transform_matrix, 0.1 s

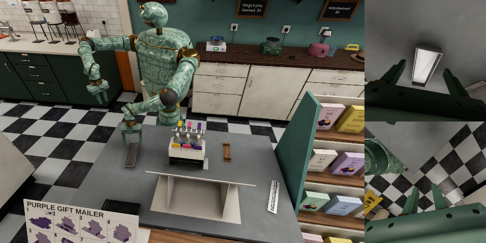R 460 -137 235, -1 0 -100, 100 1 -1, 30. L 491 134 49, 29 25 -92, -65 76 0, 87. Base. Camera 883 816 858, -60 -46 -66, -61 79 1
right matrix: -0.007 1.000 -0.008 0.460 1.000 0.007 0.002 -0.137 0.002 -0.008 -1.000 0.235; gripper: 0.030
left matrix: -0.702 -0.649 0.293 0.491 -0.599 0.761 0.250 0.134 -0.384 0.000 -0.923 0.049; gripper: 0.087
base: 0.000 0.000 0.000

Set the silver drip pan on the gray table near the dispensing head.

left matrix: -0.702 -0.648 0.295 0.498 -0.599 0.762 0.247 0.139 -0.385 -0.003 -0.923 0.031
